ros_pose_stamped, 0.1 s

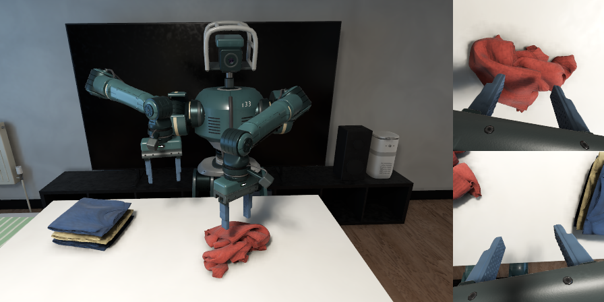R 431 -213 1024, -1 -1 -100, 17 -99 1, 70. L 570 -6 966, 0 0 -100, 63 -78 0, 65. Base. Camera 1196 -48 1373, -94 3 -33, 3 100 -1
right_pose: {position: {x: 0.4312, y: -0.2126, z: 1.0240}, orientation: {x: 0.996, y: 0.084, z: -0.003, w: 0.003}}
right_gripper: {position: 0.0700}
left_pose: {position: {x: 0.5700, y: -0.0062, z: 0.9664}, orientation: {x: -0.943, y: -0.332, z: 0.002, w: 0.001}}
left_gripper: {position: 0.0654}
base: {forward: 0.0000, left: 0.0000, turn_left: 0.000}

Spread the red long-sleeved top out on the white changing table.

right_pose: {position: {x: 0.4313, y: -0.2123, z: 1.0246}, orientation: {x: 0.997, y: 0.083, z: -0.003, w: 0.003}}
left_pose: {position: {x: 0.5685, y: -0.0126, z: 0.9570}, orientation: {x: -0.943, y: -0.332, z: -0.003, w: 0.002}}
left_gripper: {position: 0.0527}
base: {forward: -0.0002, left: 0.0001, turn_left: 0.000}
